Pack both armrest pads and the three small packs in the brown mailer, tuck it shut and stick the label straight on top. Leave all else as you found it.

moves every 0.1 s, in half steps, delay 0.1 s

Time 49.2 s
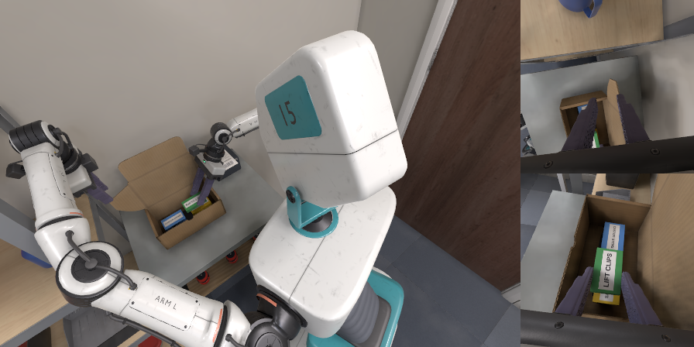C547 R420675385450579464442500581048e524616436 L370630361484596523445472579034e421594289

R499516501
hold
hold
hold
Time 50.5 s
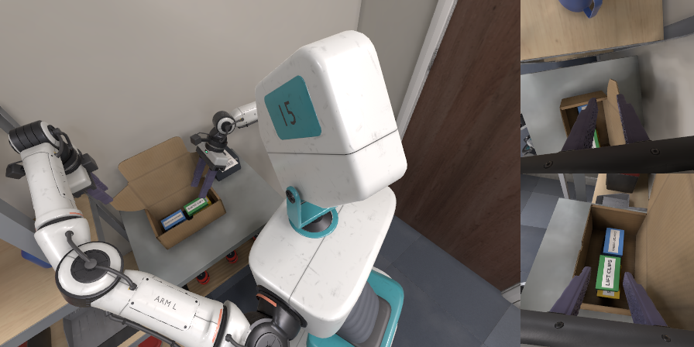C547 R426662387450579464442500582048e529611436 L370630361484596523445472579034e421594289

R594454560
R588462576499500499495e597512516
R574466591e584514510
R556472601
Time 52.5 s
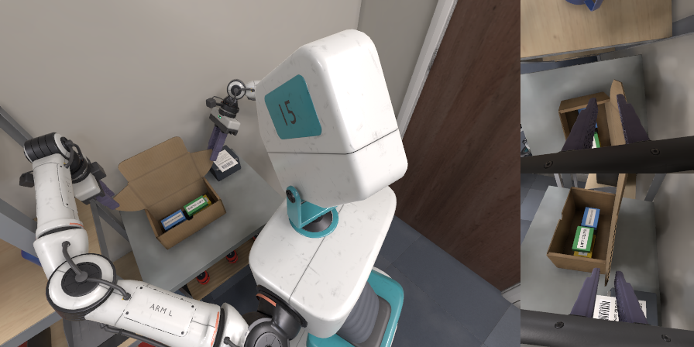C547 R434654418450579465443500582015e543613441 L371638361484596523445472579034e418596284

hold
hold
R501498499501500501500
R507500493513500509500
R511502485526500519500 L500504500
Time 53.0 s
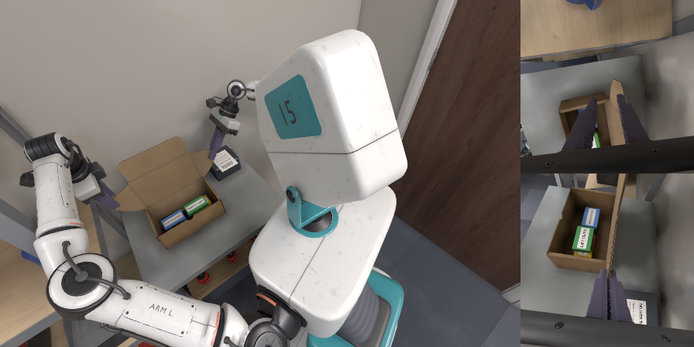C547 R434654418449579465442499582002e543613441 L371638361484596523445472579034e418596285

R514504483530500520500 L496524504
R511506485526498519500 L492546512
R505504491515498511500 L489556515
R503502497 L492550512500498500466
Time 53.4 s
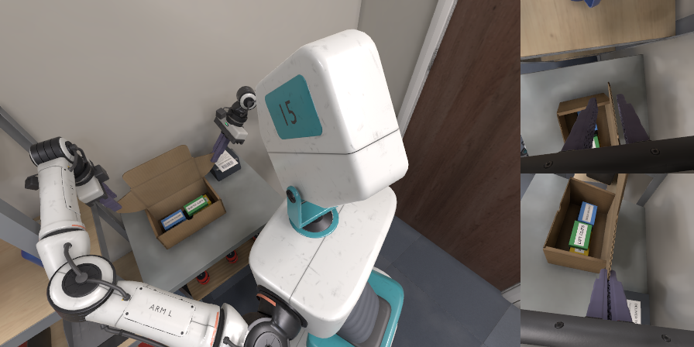C547 R437655414438576481445475579002e552612441 L370643363484596523445472579034e417598285

L495530506
R500502500501500501500 L499508501500500500500
hold
hold
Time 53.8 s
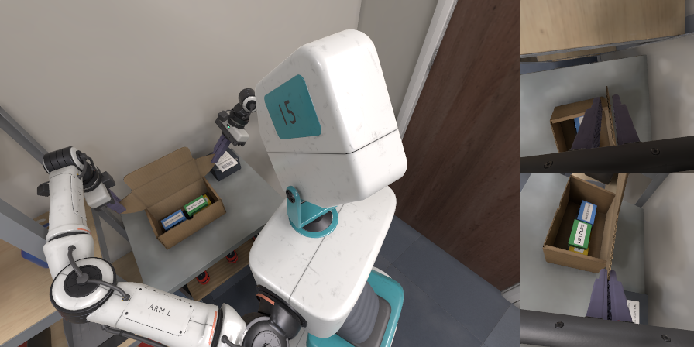C547 R437655414437576482445473579002e553612441 L369650364484596522444473578008e415601285

hold
R500502500500502500500 L501502501500498500500
R504502496496512502500 L503504497501486496500
R507504490492526503500 L507506493500474492500
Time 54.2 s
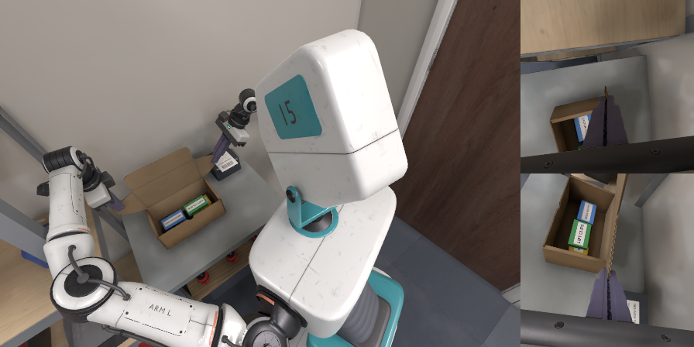C547 R437655414437576483445473579002e553612441 L369650364484596522444473578002e416601285

R508504483490538505500 L511506491501462487500
R506506479487546505500e507474490 L514506491500454486500e507492504
R505504474485552505500e491464486 L517506491501446484500e509488505
R502504472485556505500 L521506492499440483500
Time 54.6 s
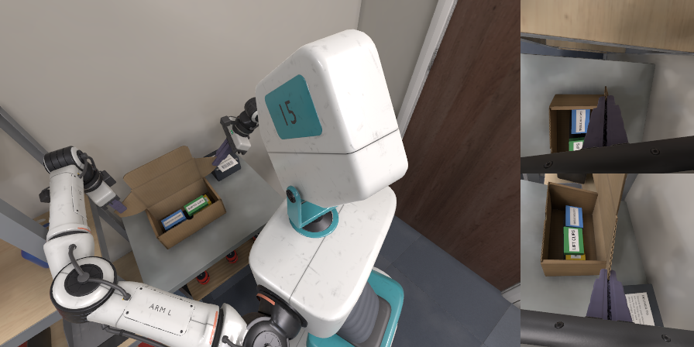C547 R439655411431572496470477593002e556609440 L371650362486597519424477560002e416600285

R496504469483560503500 L524504495498436485500
R493502466485564502500 L525502496498434485500
R489504465487564505500 L527504498501434487500
R486504465492564506500e390444439 L528504499504434490500
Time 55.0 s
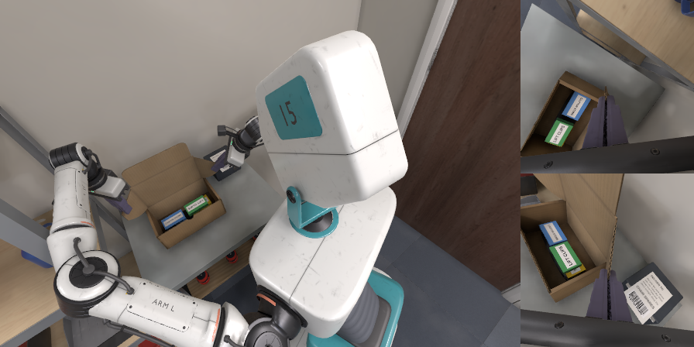C547 R439656404432570520516488598002e545600435 L376651361491599514402488519002e418598287

R483504465492562506500e387450425 L528504502505436491500
R481504468492560506500e393466422 L526504505505438491500
R479504472493554507500e405482425 L524504509504442493500
R481504477495548506500e421492432 L522504509504448493500
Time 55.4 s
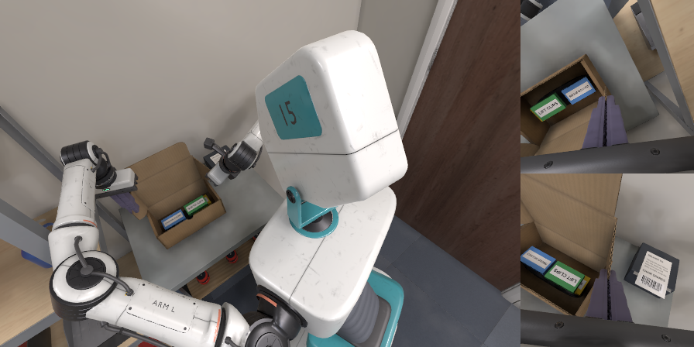C547 R436656398444568547560495580002e521589420 L383651361491599513404495471002e419595285

R481502482493540504500e440498441 L516502509504456493500
R484504485496532504500e453504453 L512504508504466496500
R492510488504518507500e468504464 L508510500510480504500
R502516489513504512500 L507516490517492511500
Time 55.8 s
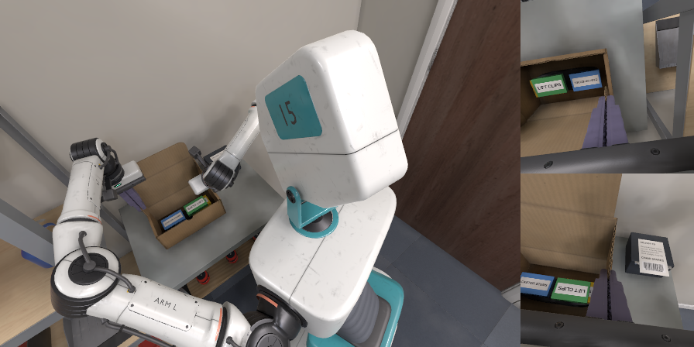C547 R432657394459567561583500556002e507588406 L387651363491599513419500442002e420593285

R507522487522498515500 L507522484523498516500
R507526487525500518500 L507526484526498519500e500494409
R508530488526500519500 L508528483528500520500
R507530490526500519500 L508528483526500519500e496518419
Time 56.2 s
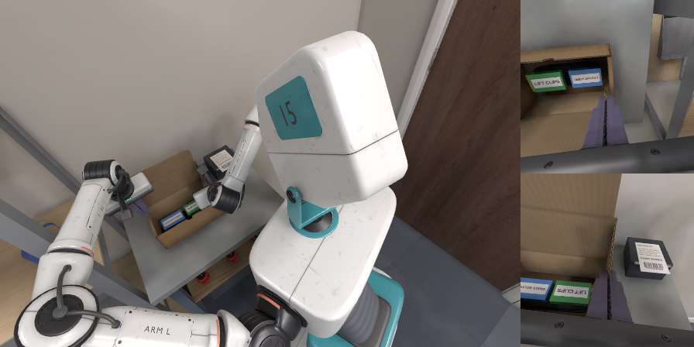C547 R433661391453551572584501554002e500589397 L389655361479593530421502439002e420591268

R505526491520500516500 L507526487522500515500e491530437
R504522493516500512500 L505520491516500512528e493524458
R504514496507500507500 L504512496507500507500
hold
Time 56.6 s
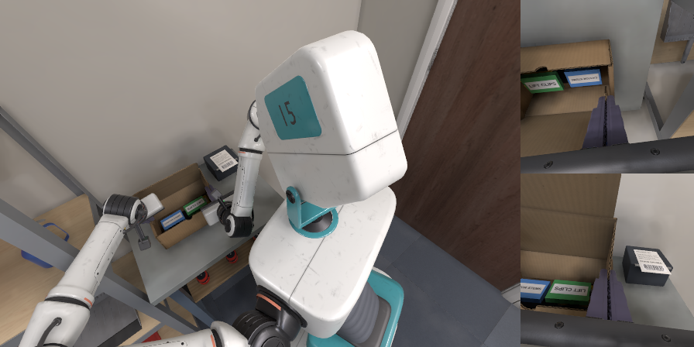C547 R434666390448530580584502554002e491594386 L391661358467582547420503440002e419596252

R501504499497498500500
L501496499
R500504500497500500500 L509478487
L516454474500502500505
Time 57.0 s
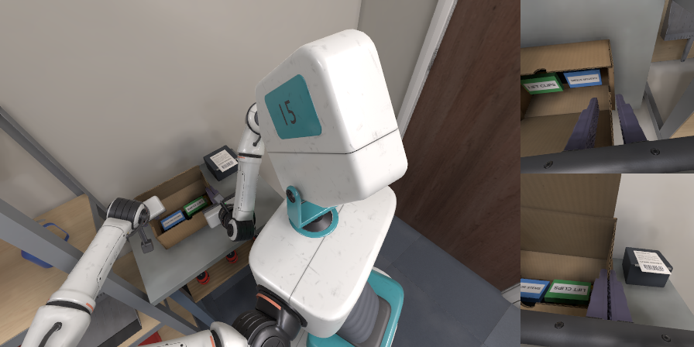C547 R434666389447528580584502555002e491594385 L391661358467582547420502440030e419596252

L521432460496510504500
L522416450490522510508
L517410453485534516500
L510410466479544519507e519486482
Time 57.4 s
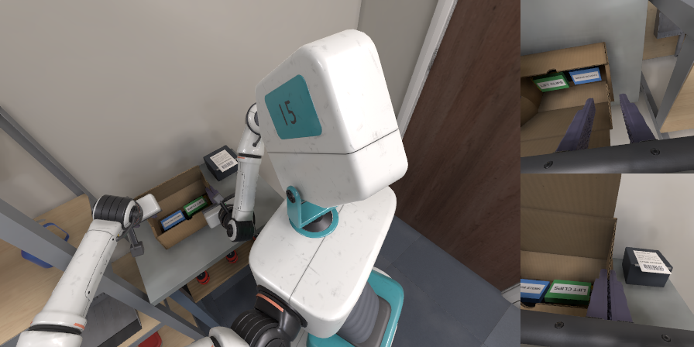C547 R434666389447528580584502554002e491594385 L395647350467582547416497446043e422595243

L507410487478548521500e516474509
L506412508480550522508e510466531
L503420532480550522500
L500428552480548525504
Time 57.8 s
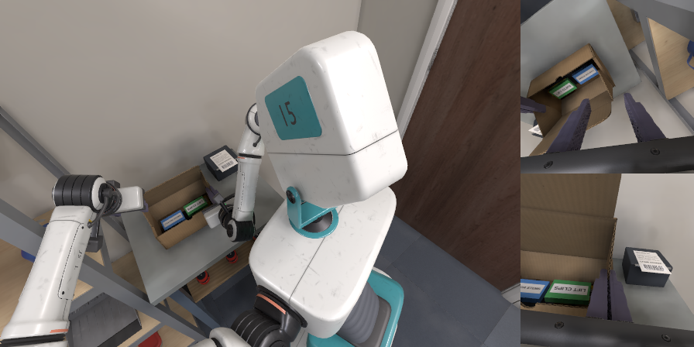C547 R434666389447528580584502554002e491594385 L397627346471584546405478480058e426591243

L502444571480548525500
L504458578481548523500
L504480578481548523500
L505498573481548523500
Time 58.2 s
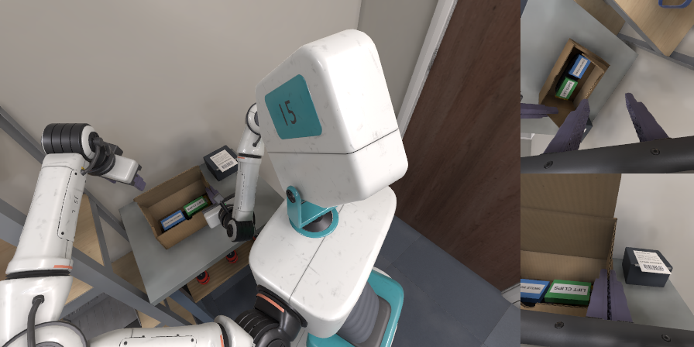C547 R434666389447528580584502554002e490594385 L398614360473586543410462520062e426583262

L509518563481550523500
L512532549482548522500
L511542532484544520500e498508526
L513546515485540519500
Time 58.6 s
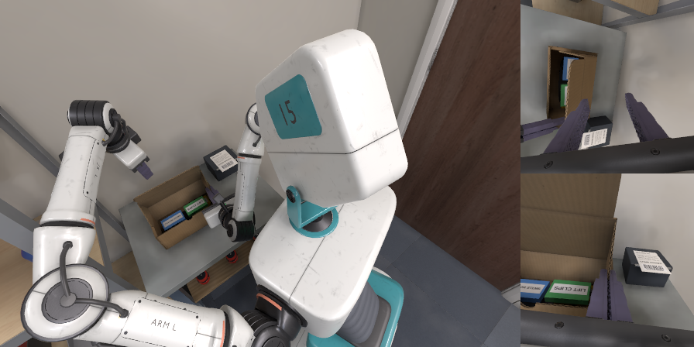C547 R434666389447528580584502554002e490594385 L400617374474588540431454556062e426583277

L518540492491526513500
L525534474496510504500
L524534468
L519538471497500497500
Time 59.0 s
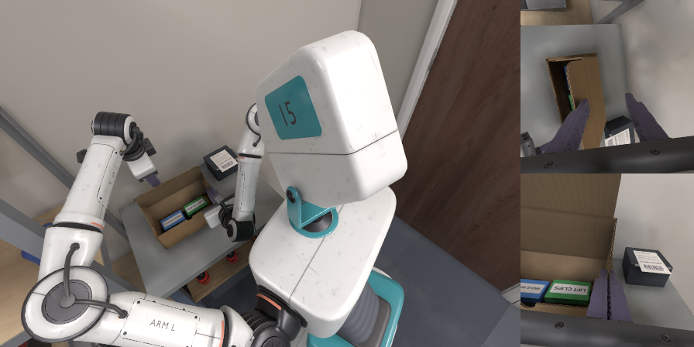C547 R434666389447528580584502554002e491594385 L404626373473588538449453572062e425585274

L515548478494500495500
L511554483490500493500
R500500500 L507558490487500491500
L504560496485500489500e494510521
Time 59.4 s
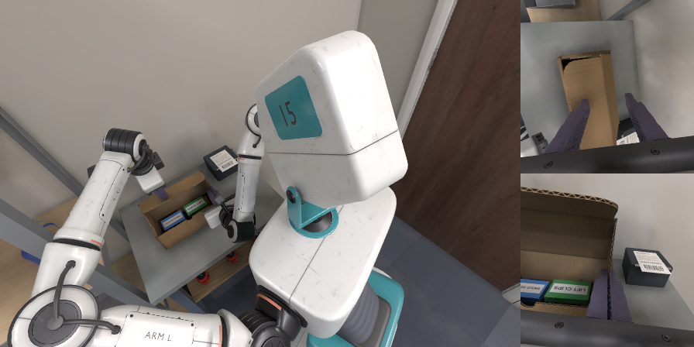C547 R434666389447527580584502555002e490595384 L407635368475590536448456574061e423587270

L499558501484500488500
L493554507483500489500
L488548516483500489500
L485540519487498491500
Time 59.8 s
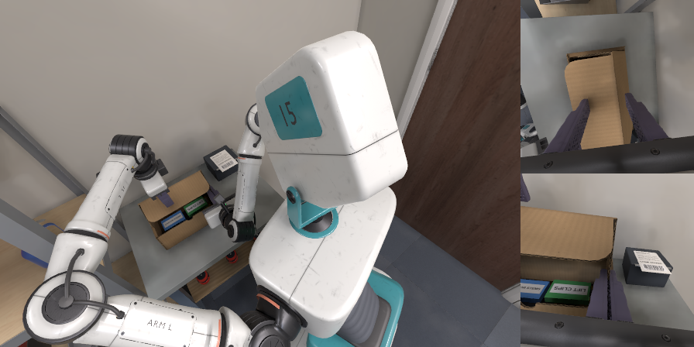C547 R434666389447528580584502555002e491595384 L407646369482595526446469578062e421590277

L489526515
L495512506499500499500
hold
hold
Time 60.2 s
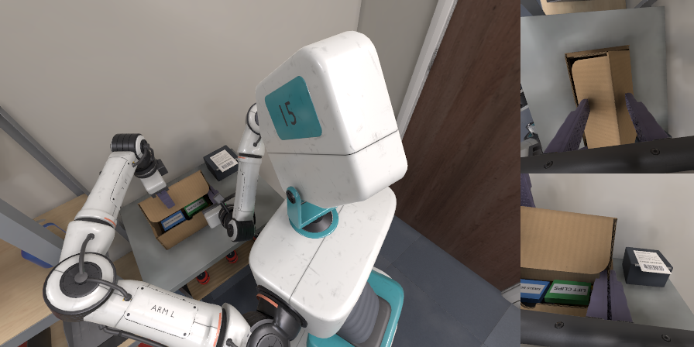C547 R434666389447528580584502555002e491594385 L405651371487597520444476579062e420592283

hold
hold
hold
R499504501
hold
hold
R499504501497500500520
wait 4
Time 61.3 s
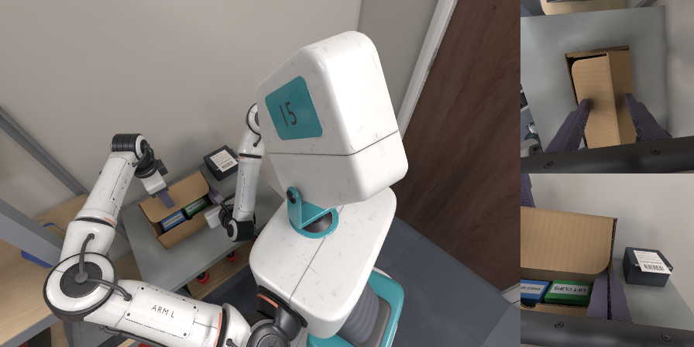C547 R434666389447528580584503555012e491595385 L405651371486597520444476580062e420592283

R500500500499500499500
R501500499
R509498487e496506504
R522496471e490518507
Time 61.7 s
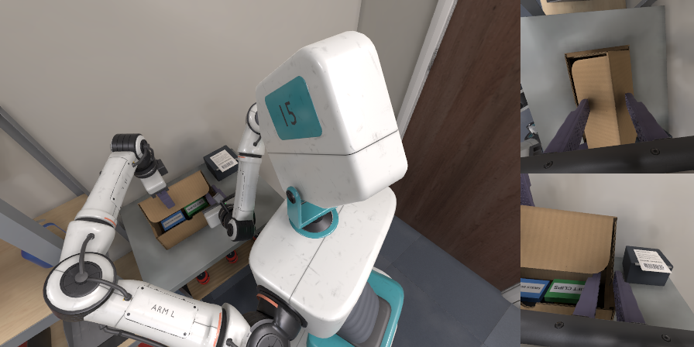C547 R434667389447529580584502555022e491595385 L405651371487597520444476580062e420592283

R528494461e486526506
R531494461e486526500
R539494485e500496494
R546494513500500500503e519462491
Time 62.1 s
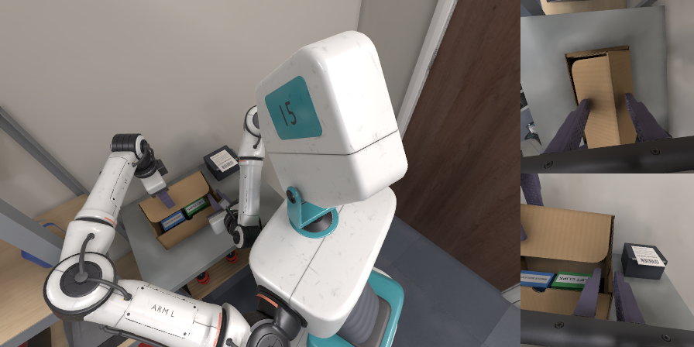C547 R440665382447530580584503555022e488599386 L405651371487597520444476579062e420592283

R545492534e535442495
R541490547496500499513e543446516
R529484568487496496500e566450570
R517478590476492494513e603456621 L499502501
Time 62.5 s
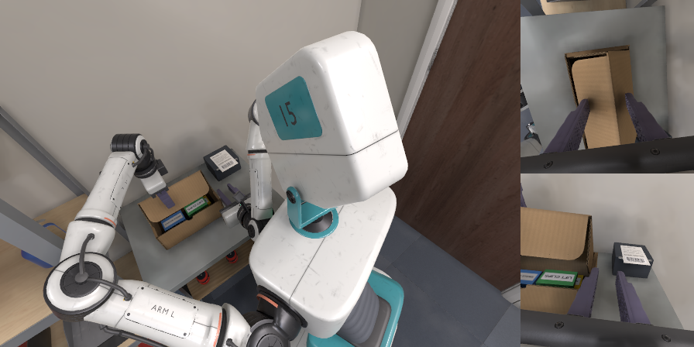C547 R450663388446530579583503555035e495589386 L405651371487597520444476579062e420592283

R492478596467490494500e637472647
R466478592461488491513e649500639
R441482584459484489500e633526616
R423486573456484489513e596542587
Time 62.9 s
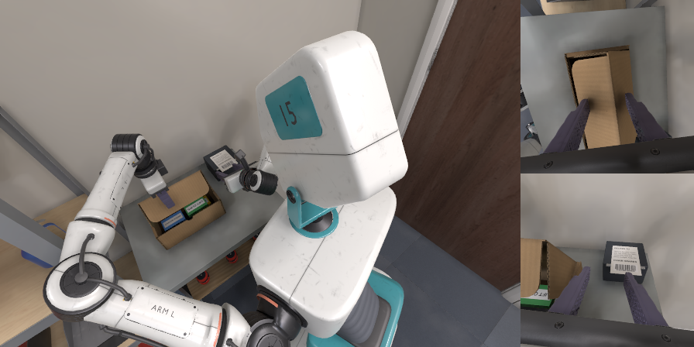C547 R448659407443550565579512560061e522584415 L405651371486597520444476579062e420592283

R407496558454484490500e549548559
R397504543450482492506e507550539
R390516524450480492500
R388526502450482492500
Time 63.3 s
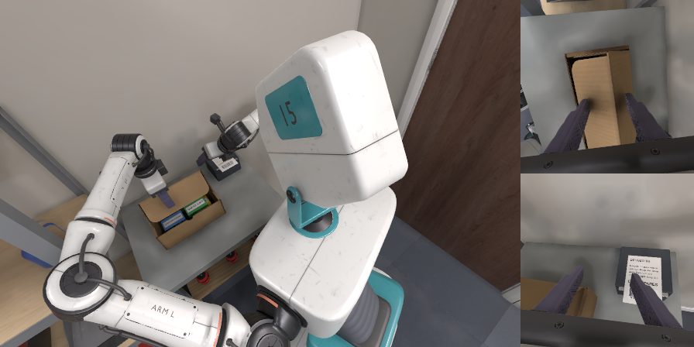C547 R429657420442573536573527562080e534593429 L405651371486597520444476579062e420592283

R390540477452482490500
R397550458454482490500
R407560441460486493500
R421566429464488494500
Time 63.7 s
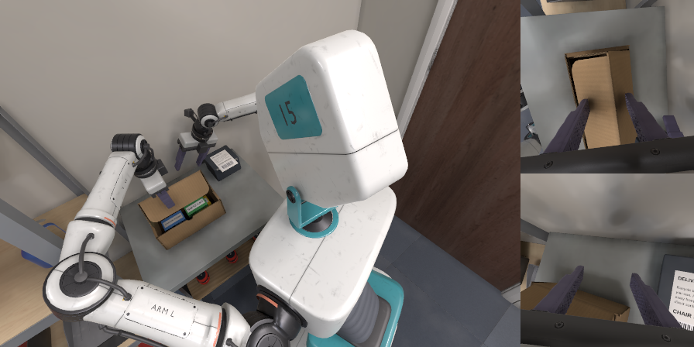C547 R406665418446584500568544559080e517608429 L405651371486597520444476579062e420592283

R441562428472490495500
R460554435479492496500
R484542447489494498500
R506532459496498499500
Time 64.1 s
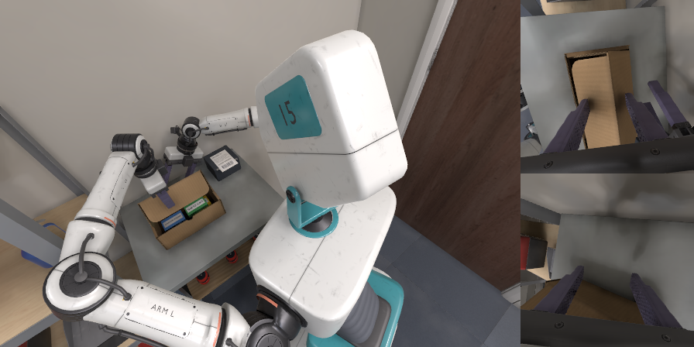C547 R393677404450584478565553554080e502621423 L405651371486597520444476579062e420592283

R516518468
R518506475
R511500485
R503500494
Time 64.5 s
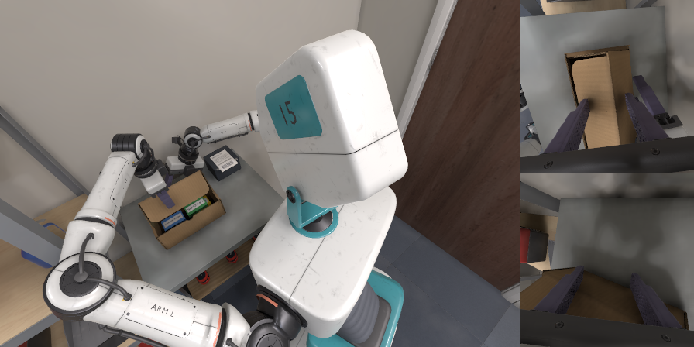C547 R395681396450583476565554553080e503621424 L405651371486597520444476579062e420592283

hold
hold
L500514500497500500500
R500502500 L501528499494500497500
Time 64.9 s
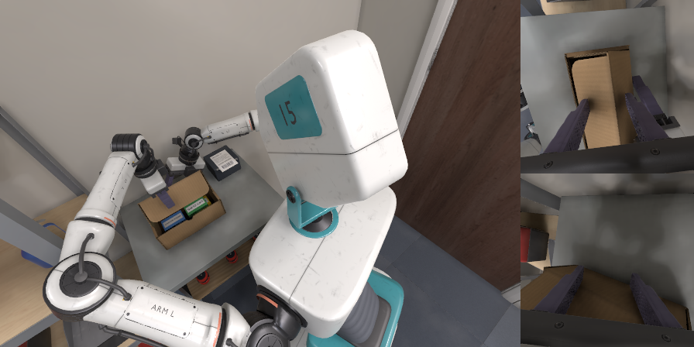C547 R395681396450583476565554553080e503621424 L405651371486597520444476579062e420592284

L501536496499500499500
L503536494504500501500
L503530494509500505500
L504532493510500507500
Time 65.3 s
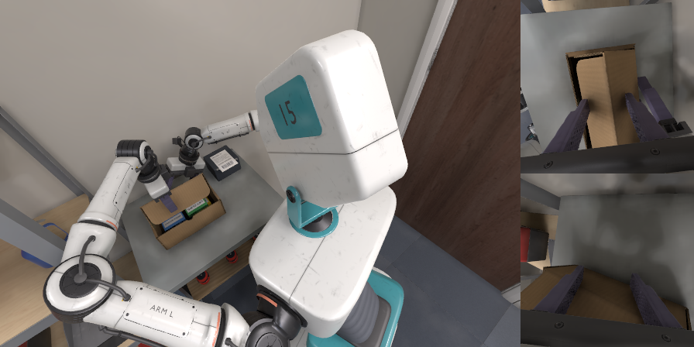C547 R396681396450583476565554553080e503621424 L406656370487597519444477580063e419594283

L503530494512500508500
L503528494512500508500
L503524494510498507500
L503522494510500507500
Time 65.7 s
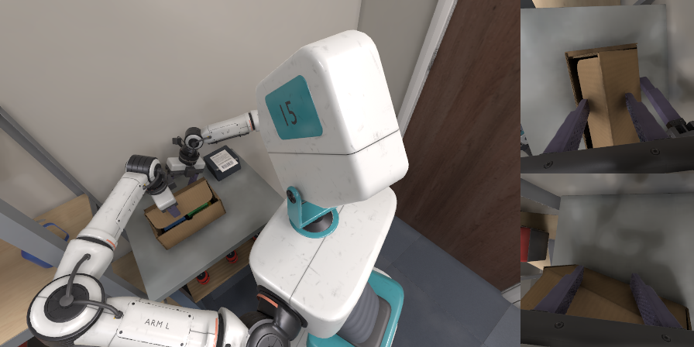C547 R396681396450583476565554553080e503621424 L407661369480594528446465577063e417595275

L503520494507500504500
R502500504 L504518493500500500506e501498493
R515494525 L505514491491500495500
R530484547503496500495 L507512490484500488508
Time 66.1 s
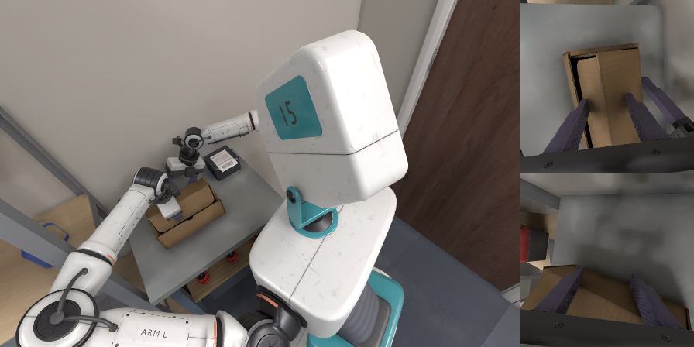C547 R396681396450583476565554553080e503621424 L407664368476591534448458574063e417595271

R533466564517484497500 L507510490478498485500
R535452571534472490489 L505508491477498484503
R545448569543466489500 L505512488475500482500
R557450562546464489495 L505514488473500483500
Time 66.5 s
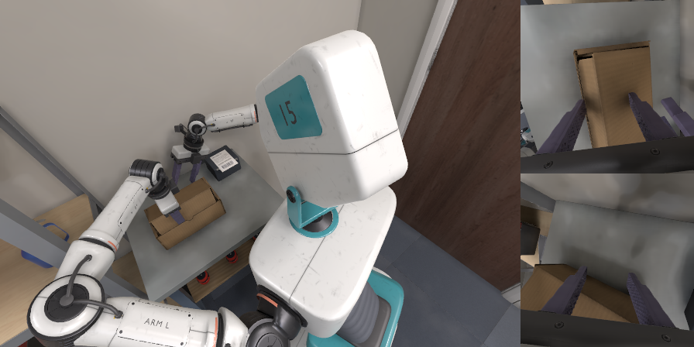C547 R403674409455587482560545567069e508617427 L409665367485596522444473578074e417595277

R571456553546464489500 L507514490473500483500
R582462541546462489494e550446511 L505516491474500481500
R592472528548462487500 L505518494477500484500
R594480517548462487500 L504518496480500487500
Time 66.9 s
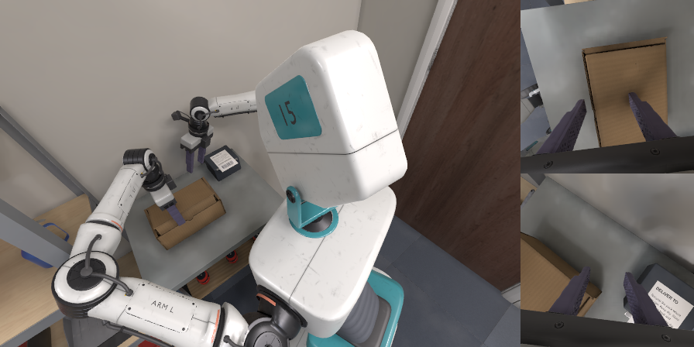C547 R418665421464593503539512591058e516606428 L410667365498600504442496582074e418598287

R589492507545462487500 L504522496484500491500
R585500500545464487500 L503522497488500492500
R575510496546464489500 L501516499
R563514491546462489500 L500504497499500499491
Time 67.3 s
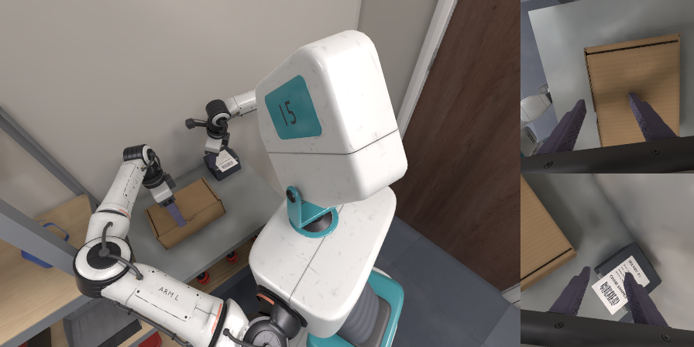C547 R438662423468591527511476596058e530598431 L410671364505600493442509581074e418602295

R551520490546462486500 L489484498501500501500
R539524490546464486500e500478486 L469464501507500507460
R527526489545464487500 L429460505522500515460
R517524491542466490500 L397466508532500522460e488488445
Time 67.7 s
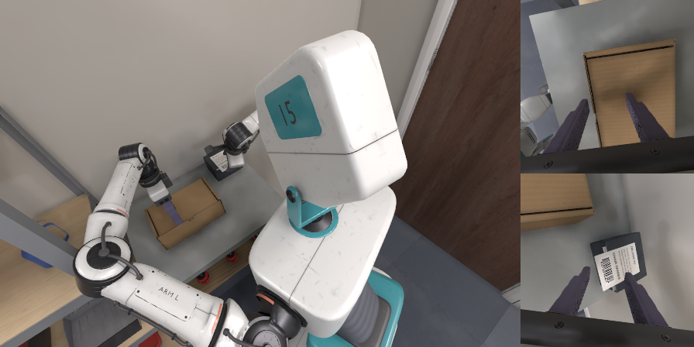C547 R449666422465580548482443580058e534594430 L407667364504600495442506581052e418601294

R507522490535472492500 L400476508530500520467
R503518494525480493500 L427482508522500518500
R500510497513488495500 L462492506510500510500
hold
